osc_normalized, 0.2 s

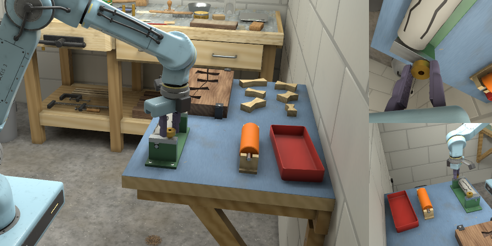R 520 133 91, -1 0 -100, 66 75 -1, 27. Camera 683 -867 571, -12 90 -42, 99 15 3

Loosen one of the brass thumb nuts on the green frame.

[-0.030, 0.012, 0.001, 0.007, -0.014, 0.641, 1.00]
